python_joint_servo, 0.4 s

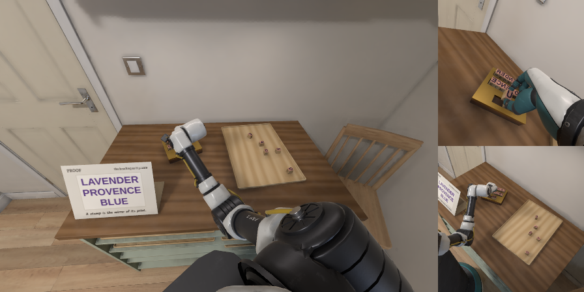R joints 29 7 92 1 -71 13, 617 -288 938, 21 4 -98, 96 -21 20, 9, tips 15 31 124, 15 64 125, 7 45 63, -10 42 56, -22 42 51. Torso joints 364. Base. Head -40 42. Camera 69 -57 1470, 55 -47 -69, -64 -77 2
arm.servo_j([0.513, 0.123, 1.605, 0.019, -1.245, 0.231])
arm.gripper.move(0.009)
arm.move_thumb(0.015, 0.031, 0.124)
arm.move_index(0.015, 0.064, 0.125)
arm.move_middle(0.007, 0.045, 0.063)
arm.move_ring(-0.010, 0.042, 0.056)
arm.move_little(-0.022, 0.042, 0.051)
torso.move(0.364)
base.move(0.000, 0.000, 0.000)
head.move(-0.698, 0.740)

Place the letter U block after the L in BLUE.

arm.servo_j([0.486, 0.129, 1.555, 0.021, -1.177, 0.246])
arm.gripper.move(0.000)
arm.move_thumb(0.017, 0.046, 0.119)
arm.move_index(0.018, 0.048, 0.120)
arm.move_middle(0.007, 0.046, 0.063)
arm.move_little(-0.022, 0.041, 0.051)
head.move(-0.695, 0.739)
